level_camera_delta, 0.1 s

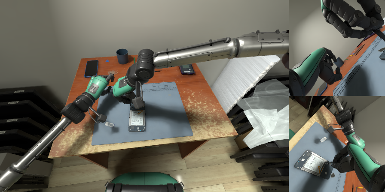R -65 414 288, 18 97 17, -98 17 8, 0, tips 15 36 125, 21 47 122, 4 52 123, -9 33 67, -19 34 62. L -161 437 408, 24 63 74, -37 76 -53, 11, tips 17 -29 106, 18 -65 108, 7 -44 74, -10 -40 66, -21 -39 60. Base. Head 0 44. Camera 1259, 0 80 60, 100 0 0

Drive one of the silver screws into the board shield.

R499500501500519500500t500505499i500499499m500498500r500499501l501500500 L500500500500500500501t500501500i500500500m500500500r500500500l500500500 B500500500 E500500
